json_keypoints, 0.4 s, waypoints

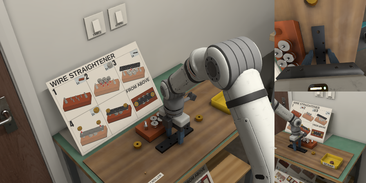R 488 -356 23, 0 -1 -100, -93 36 -1, 50. Camera 147 405 825, 44 -69 -57, -88 -47 -10
{"arm": {"points": [487.4, -355.3, 143.4, 520.3, -368.9, 23.7, 455.5, -343.6, 23.2]}}

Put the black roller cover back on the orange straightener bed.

{"arm": {"points": [486.9, -355.5, 143.2, 509.6, -365.2, 23.4, 465.3, -347.9, 23.1]}}
